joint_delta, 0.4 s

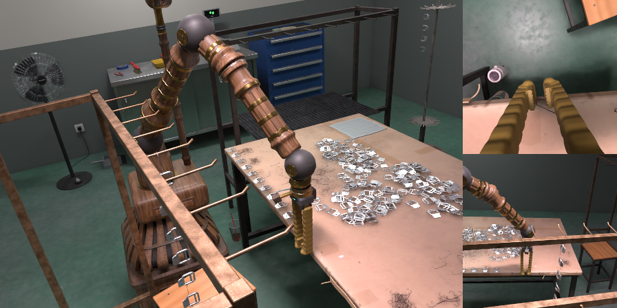R joints -25 40 98 0 42 -68, 825 382 744, 0 0 -100, -100 -6 0, 14. Camera 1716 -97 1625, -86 25 -45, 34 93 -12

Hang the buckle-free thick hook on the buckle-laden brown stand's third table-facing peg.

R494450497459553544495
